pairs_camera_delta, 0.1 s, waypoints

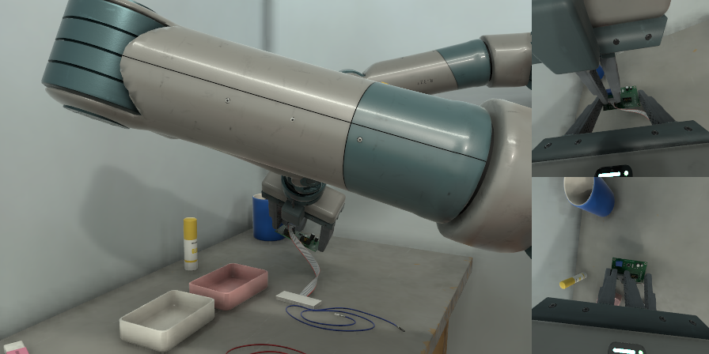R 53 83 947, -35 90 26, 87 41 -28, 16. L 64 103 941, 3 51 86, 87 41 -27, 84. Camera 329, 0 -99 -17

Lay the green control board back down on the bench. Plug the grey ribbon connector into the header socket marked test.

R: position x=-1 y=+2 z=+1 rotation rx=+0.1 ry=+0.0 rz=+0.2 grip=-16 | L: position x=+0 y=-2 z=+0 rotation rx=+0.2 ry=+0.1 rz=+0.1 grip=-9
